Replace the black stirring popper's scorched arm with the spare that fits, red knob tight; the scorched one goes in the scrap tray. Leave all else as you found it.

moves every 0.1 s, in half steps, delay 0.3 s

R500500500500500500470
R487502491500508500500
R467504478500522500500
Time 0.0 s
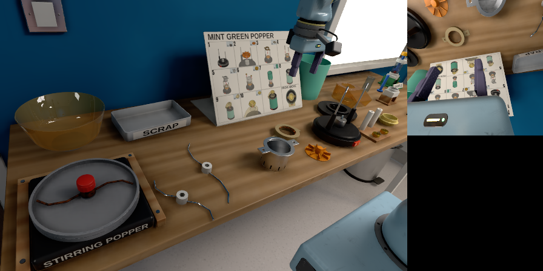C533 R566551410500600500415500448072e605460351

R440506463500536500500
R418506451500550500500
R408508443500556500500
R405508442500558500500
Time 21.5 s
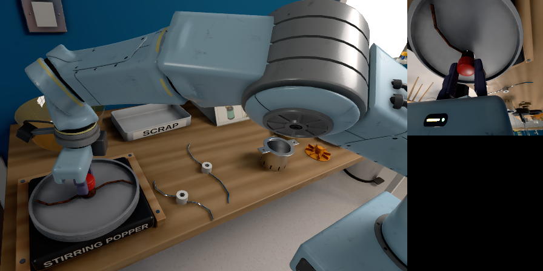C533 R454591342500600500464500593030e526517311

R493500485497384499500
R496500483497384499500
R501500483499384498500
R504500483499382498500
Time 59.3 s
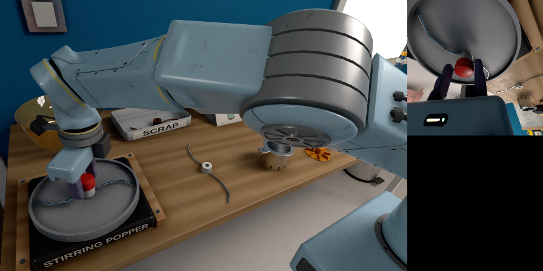C533 R455591343500600500496500600042e526519307

R487500484498384501500
R491500482500384500500
R494500480500382500500
R497500481500384500500
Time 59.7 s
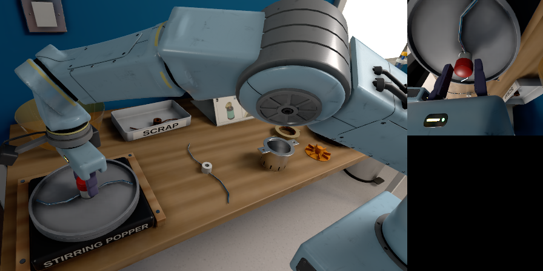C533 R451591341500600500420500560042e525517315

R504500481499384498500e505490508
R509500480499384498500
R511500484500386500500
R514500489500384500500
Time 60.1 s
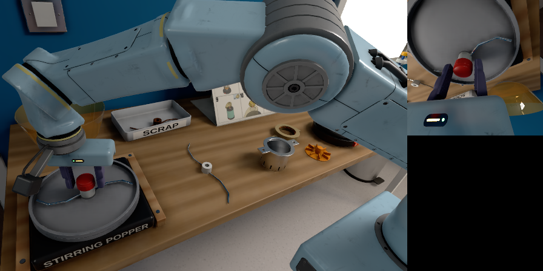C533 R450591337500600500403500475042e526515319

R518500491500382500500
R520500494500382500500
R521500499500384500500
R519500504499388498500
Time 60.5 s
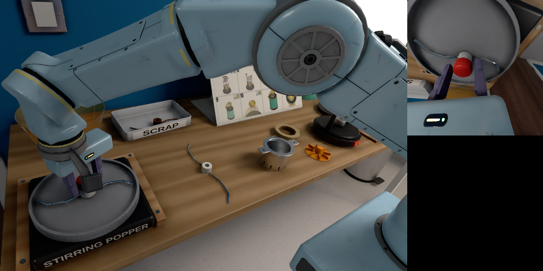C533 R454591333500600500468500405042e529510324

R519498507499388498500
R516498511498388501500
R515500512498388501500
R511500517500390500500
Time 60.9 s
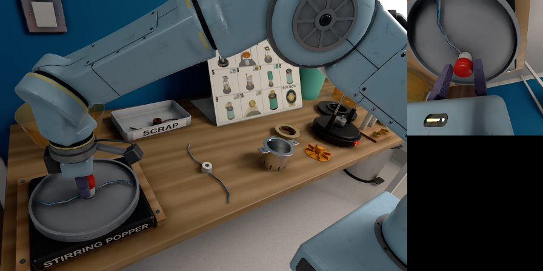C533 R457591334500600500542500409042e531506329

R506500517500394500500
R505500518500394500500
R500500519499396498500
R496500517499398498500
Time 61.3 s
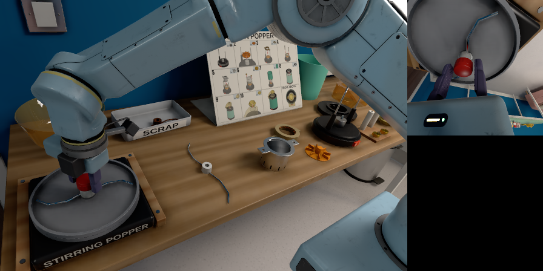C533 R460591337500600500596500470042e533504337

R493502514498400501500
R490502514498402501500
R488500508500426500500
R489500498500450500460
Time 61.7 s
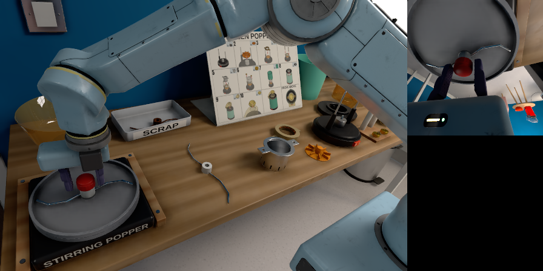C533 R460591340500600500588500547042e534506345

R493500497500474500460
R497500499500492500460
R499500498500500500465
R500500500
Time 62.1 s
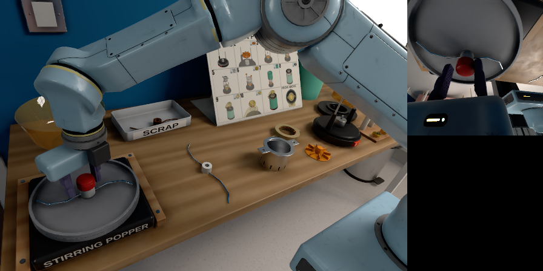C533 R458591341500600500555500583040e533509349

hold
hold
hold
R502502499500522500500
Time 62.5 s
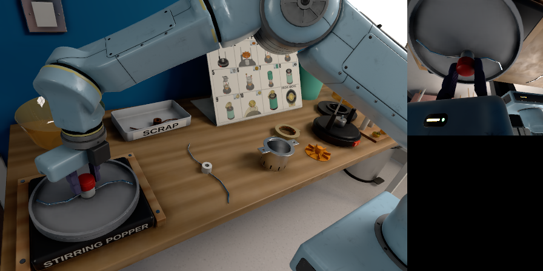C533 R458591341500600500554500584030e533510349

R504502495500546500500
R505502492500572500500
R505502490500590500500
R504502488500598500500e500484467
R503502486500602500500
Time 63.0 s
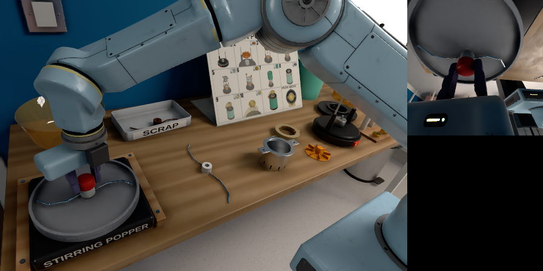C533 R458591341500600500573500569030e533508347

R501502487500602500500
R499502487500604500500
R494502487502606499500
R492502488502610499500
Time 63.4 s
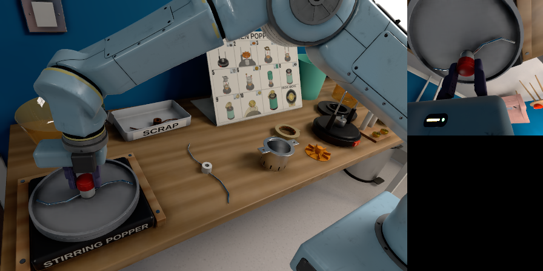C533 R459591338500600500600500501030e533505340

R491502489500610500500
R488502493500612500500
R487502494502614499500
R486502497502616499500
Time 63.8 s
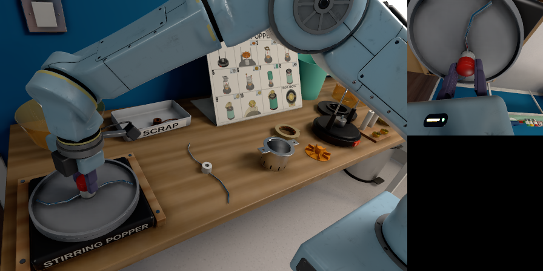C533 R458591336500600500577500436030e532505334

R486502500502616499500
R486502504502618499500
R487502506502620499500
R489502509502618499500
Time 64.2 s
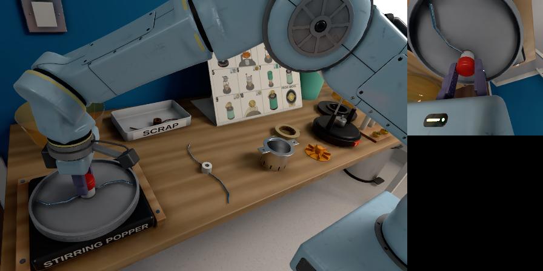C533 R455591334500600500491500400030e529509326

R490502511502618499500
R494502513502616499500
R497502514502618499500
R500502514502618499500e494518473
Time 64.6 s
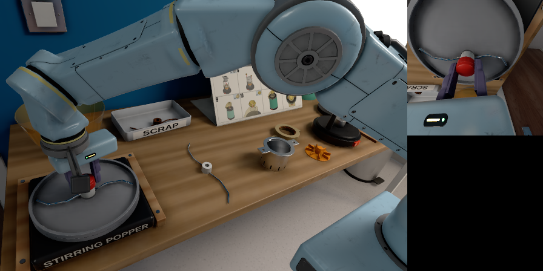C533 R452591336500600500424500436030e527512322

R503502512502616499500
R507502510502616499500
R508502509500616500500
R512502507500618500500
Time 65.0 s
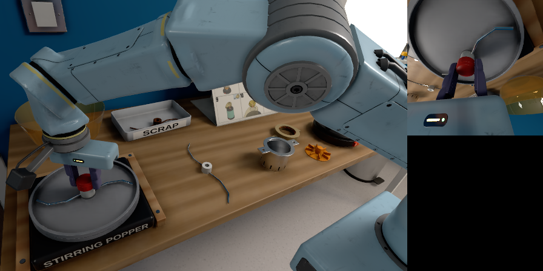C533 R452591339500600500402500519030e526515317

R513502506500620500500
R514502500500618500500
R513502499502616499500
R514502496502618499500
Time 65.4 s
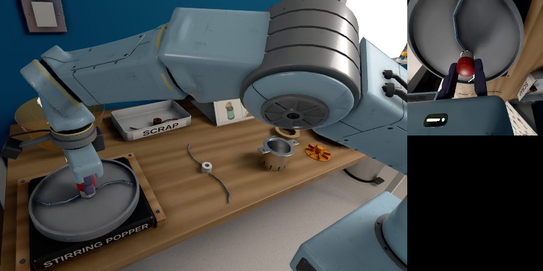C533 R454591342500600500452500587030e526517312

R512502492500614500500e501522457
R509502492503586501500
R506502494502554499512
R502502496502526499500
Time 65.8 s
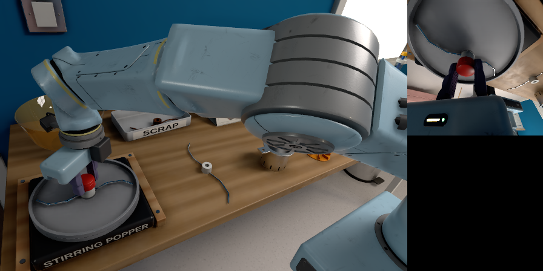C533 R457591342500600499538501593030e526519304

hold
R499502498500500500500
hold
hold
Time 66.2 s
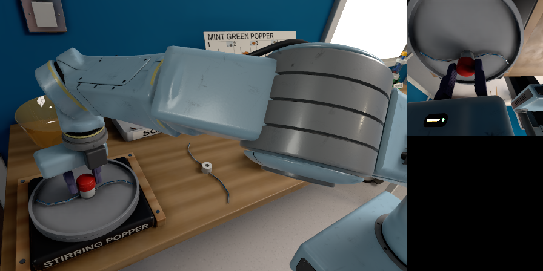C533 R458591341500600500575500566042e526523299

R500502504500478500500
R499500510500452500500
R494500513500420500500
R486500511500394500500
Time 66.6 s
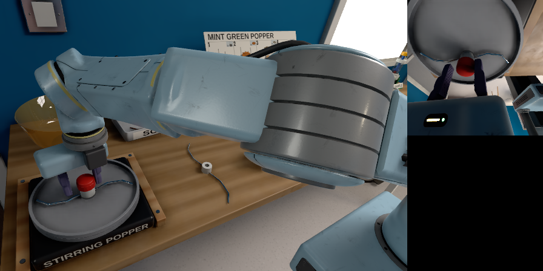C533 R458591341500600500571500570042e526522299

R481500507499386498500
R479500501499384498500
R479498497498382501500
R481500493498384501500
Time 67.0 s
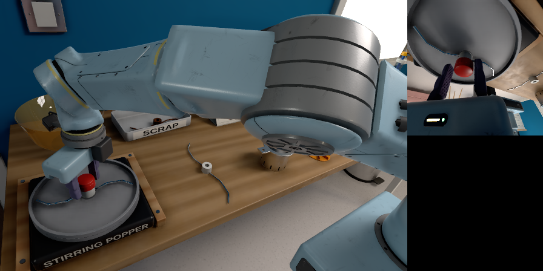C533 R456591343500600500518500598042e526519305

R484500489500386500500
R487500484500384500500
R491500482499382498500
R494500483499384498500
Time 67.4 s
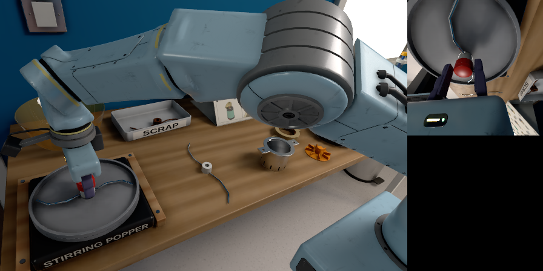C533 R452591341500600500428500569042e525517315

R499500479500384500500e502492506
R503500479500382500500
R508500478500382500500
R512500485500384500500
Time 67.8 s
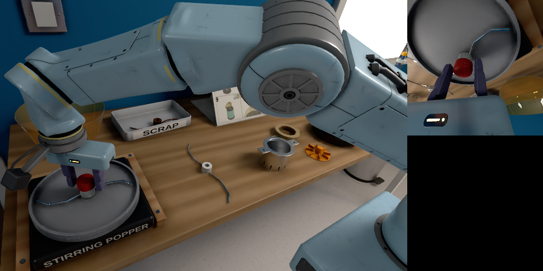C533 R450591338500600500401500487042e526516319

R516498487500384500500
R517500489499382498500
R520500494499384498500
R521500499500382500500
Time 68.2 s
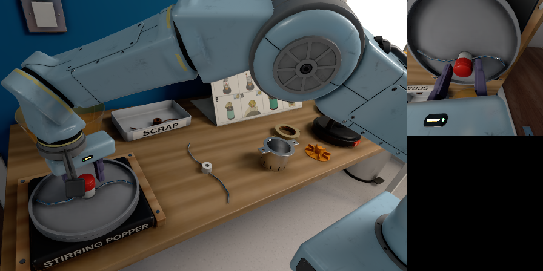C533 R452591334500600500439500421042e527513321

R519498504500388500500
R519500507500386500500
R516500511498390501500
R514500515497388499500
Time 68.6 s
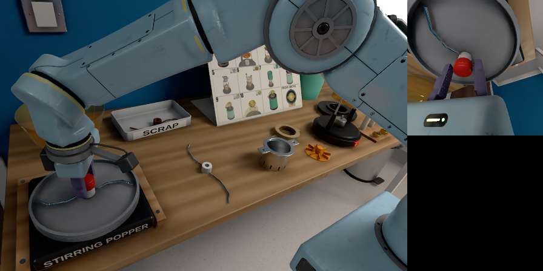C533 R456591333500600501522501402042e530507327

R511500517499390498500
R506500517500392500500
R504500517498396501500
R499500517498398501500
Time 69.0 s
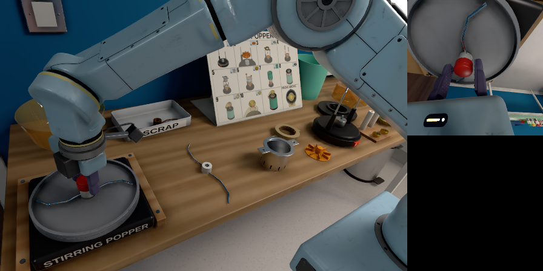C533 R460591336500600500592500461042e533504338

R496500517500398500500
R494502516500396500500
R490502514500402500500
R489500505500426500500
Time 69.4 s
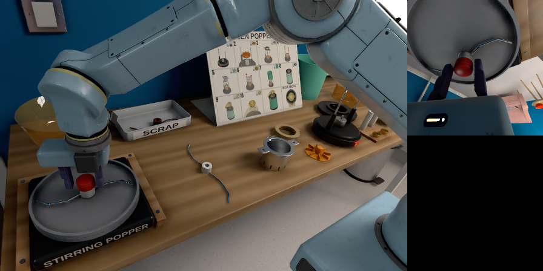C533 R460591340500600500593500538042e534506345

R489500498500450500460
R493500497500476500460
R497500499500492500460
hold
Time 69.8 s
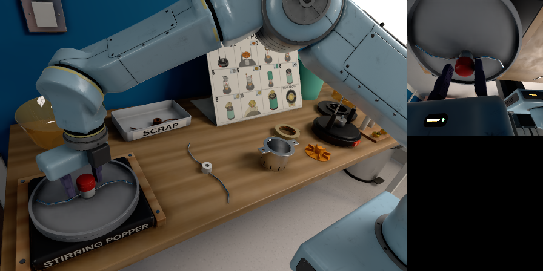C533 R458591341500600500557500582040e533510349

hold
hold
hold
hold
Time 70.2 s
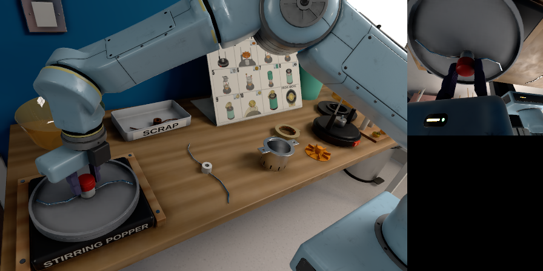C533 R458591341500600500553500585031e533510349

R501500497500522500500
R504500495500548500500
R506500491500572500500
R505500490500592500500
R504500488500600500500
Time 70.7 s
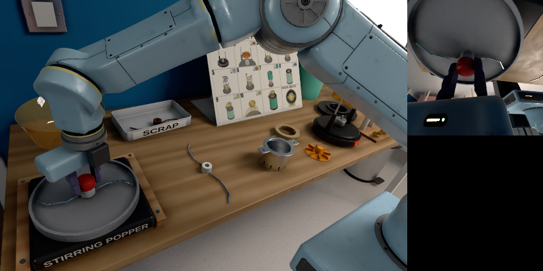C533 R458591341500600500567500574031e533509348

R503500486500602500500e499486465
R500500486500602500500
R497500488501606502500
R494500487503606501500
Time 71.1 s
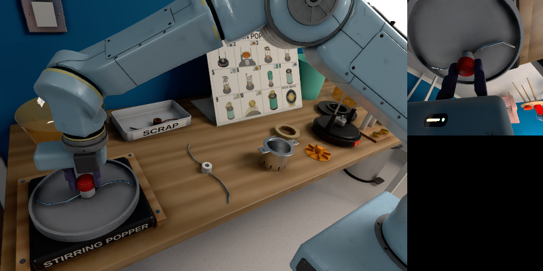C533 R459591338500600500599500511031e533506342

R492500488502608499500
R489500490502610499500
R488500493502612499500
R485500495502614499500
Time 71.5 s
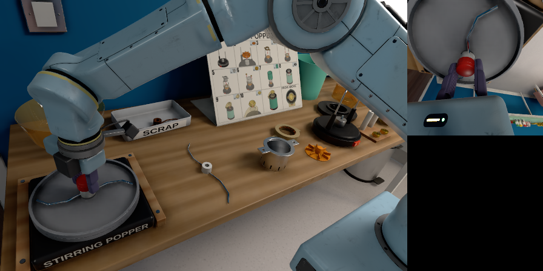C533 R458591336500600500577500436031e532506335

R484500498502616499500
R486500500503616501500
R486500504503618501500
R488502508502618499500
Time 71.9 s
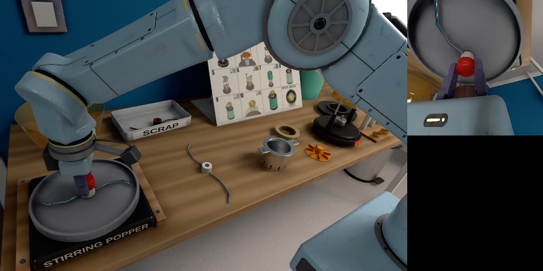C533 R456591334500600500513500401031e530507329

R489500509502618499500
R491500513502618499500
R494502513502616499500
R497502514502618499500e493518471
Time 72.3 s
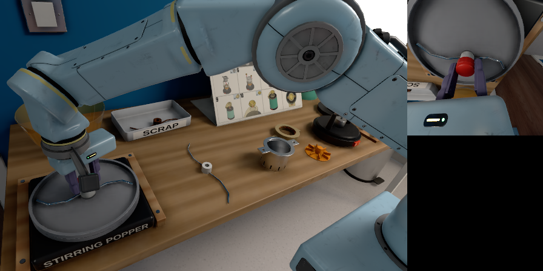C533 R452591336500600500423500436031e527512322

R501502513502618499500
R504502514502618499500
R508500512502618499500
R511500510502620499500
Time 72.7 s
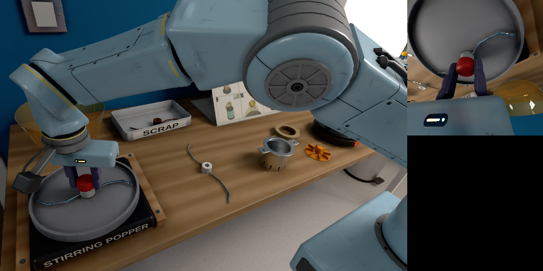C533 R452591339500600500400500507031e526515319

R512502507500618500500
R515502505500618500500
R514502500500616500500
R515502497500618500500
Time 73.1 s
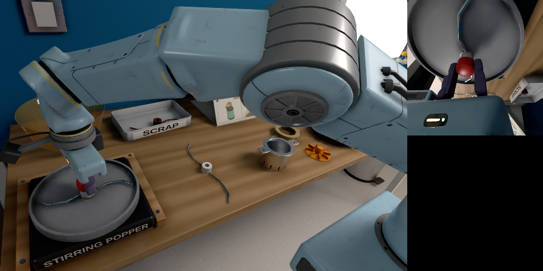C533 R454591342500600500453500588031e526517312

R516502495500616500500
R513500491500610500500e501522457
R509500492500586500500
R506500494500556500511
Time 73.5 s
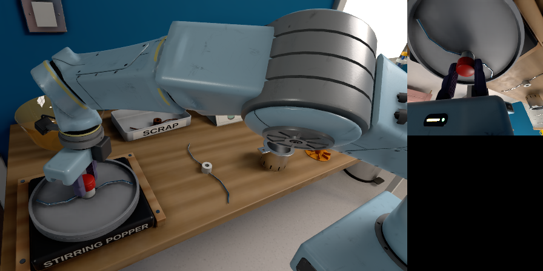C533 R457591342500600500538500592031e526519304

R502500496500526500500
hold
hold
hold
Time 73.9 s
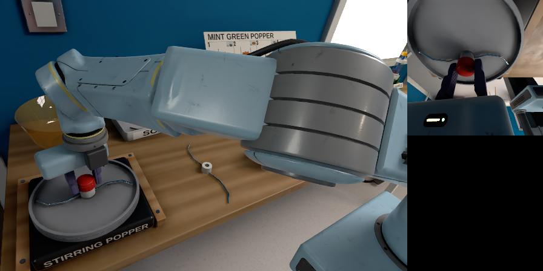C533 R458591341500600499575501566041e526522299

hold
R500500504500478500500
R499500510500452500500
R493500514500420500500
R486500511500396500500
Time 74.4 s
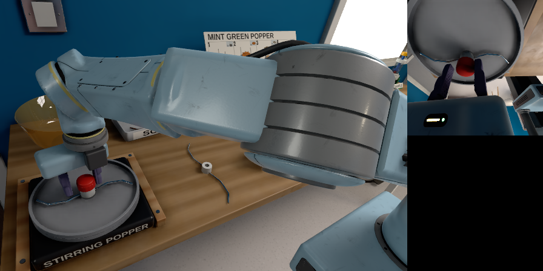C533 R458591341500600500574500567042e526522299

R481500507499384498500
R479500501499380498500
R479500497500384500500
R481500493500384500500
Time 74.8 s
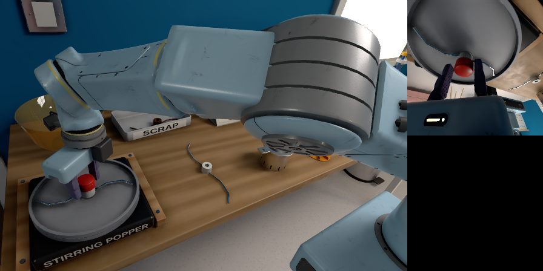C533 R456592343500600500507500600042e526519308

R484500489500386500500
R487500484497384499500
R491500482499382498500
R494500483500384500500
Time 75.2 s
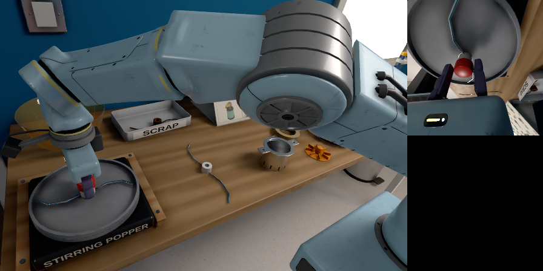C533 R452592342500600500436500576042e525518314

R499500479500382500500
R504500481499384498500e505488508
R509500480499382498500
R512500482500382500500
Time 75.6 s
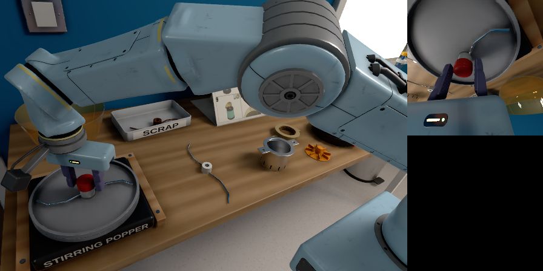C533 R450591338500600500400500498042e525517319

R514498489498384501500
R517500489498384501500
R520500494500384500500
R521500499500382500500
